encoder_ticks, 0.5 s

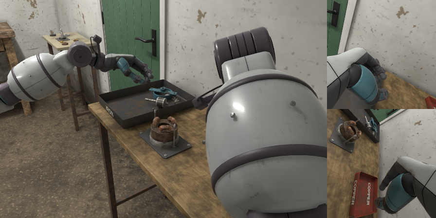R joints 52 51 -35 121 45 -69 -17, 682 -229 209, 42 -28 -86, 55 83 0, 10, tips 21 36 153, 23 79 155, 9 55 93. L joints 21 34 -2 117 43 -50 65, 694 250 173, 38 -75 -54, -89 -45 1, 24, tips 21 -36 153, 34 -81 154, 9 -80 154. Torso joints 520. Camera 194 -507 532, 54 69 -48, 79 -61 1
2639,2629,1650,3429,2561,1258,1853,10,21,36,153,23,79,155,9,55,93,2283,2437,2029,3378,2534,1474,2784,24,21,-36,153,34,-81,154,9,-80,154,520

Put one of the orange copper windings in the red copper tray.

2639,2628,1649,3428,2560,1258,1853,11,21,36,153,23,80,155,9,54,94,2153,2345,2000,3416,2463,1604,2776,24,21,-36,153,34,-81,155,9,-81,154,521
